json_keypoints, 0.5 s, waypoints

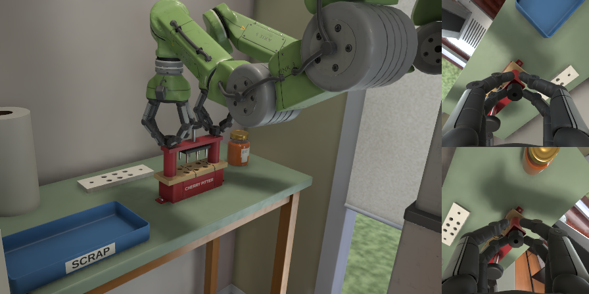R 473 -24 970, -1 0 -100, -79 -62 1, 16, tips 18 -17 144, 18 14 144, -18 21 146, -18 -20 146. L 452 148 969, 1 0 -100, 78 62 0, 5, tips 18 12 143, 18 -9 142, -18 -20 146, -18 20 146. Base. Camera -201 660 1246, 65 -68 -33, -71 -70 6
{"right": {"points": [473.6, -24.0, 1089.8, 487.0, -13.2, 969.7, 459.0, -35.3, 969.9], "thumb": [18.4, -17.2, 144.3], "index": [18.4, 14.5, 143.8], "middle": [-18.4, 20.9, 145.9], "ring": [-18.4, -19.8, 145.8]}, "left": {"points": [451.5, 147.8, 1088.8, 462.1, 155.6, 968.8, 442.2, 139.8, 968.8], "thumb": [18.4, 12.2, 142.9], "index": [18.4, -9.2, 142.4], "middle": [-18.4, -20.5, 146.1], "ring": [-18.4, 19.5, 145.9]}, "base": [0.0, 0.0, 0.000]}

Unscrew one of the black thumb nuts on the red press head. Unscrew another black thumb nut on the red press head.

{"right": {"points": [474.0, -23.3, 1089.7, 493.3, -6.0, 969.6, 454.5, -41.4, 969.8], "thumb": [18.4, -25.9, 146.3], "index": [18.4, 25.5, 146.2], "middle": [-18.4, 25.3, 146.6], "ring": [-18.4, -24.8, 146.3]}, "left": {"points": [451.9, 146.5, 1089.0, 471.2, 164.3, 968.9, 432.0, 128.5, 969.1], "thumb": [18.4, 25.9, 146.3], "index": [18.4, -25.9, 146.6], "middle": [-18.4, -24.9, 146.5], "ring": [-18.4, 25.2, 146.2]}, "base": [0.1, 0.0, 0.000]}
